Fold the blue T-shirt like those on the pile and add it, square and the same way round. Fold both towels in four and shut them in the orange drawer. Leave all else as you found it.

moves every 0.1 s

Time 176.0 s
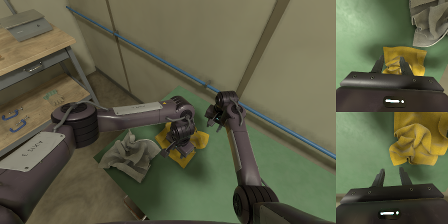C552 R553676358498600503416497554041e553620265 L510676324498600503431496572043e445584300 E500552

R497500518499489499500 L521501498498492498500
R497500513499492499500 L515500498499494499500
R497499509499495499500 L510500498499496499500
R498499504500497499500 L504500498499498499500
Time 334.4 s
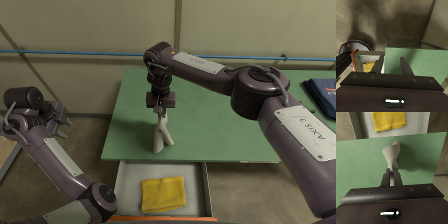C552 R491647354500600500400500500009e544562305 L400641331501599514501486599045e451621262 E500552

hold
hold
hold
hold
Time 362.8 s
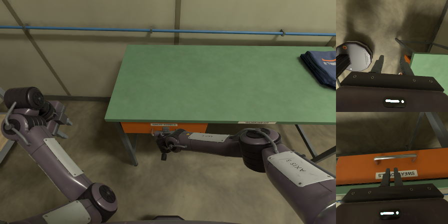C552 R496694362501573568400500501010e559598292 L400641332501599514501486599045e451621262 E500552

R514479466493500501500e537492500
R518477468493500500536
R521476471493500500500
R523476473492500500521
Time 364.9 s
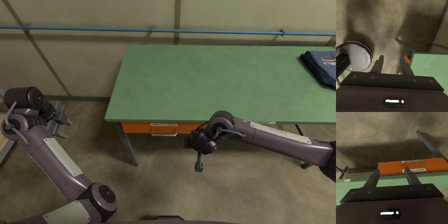C552 R526666331500590543400499501070e599590279 L399641332501599514501486599045e451621263 E500552

done
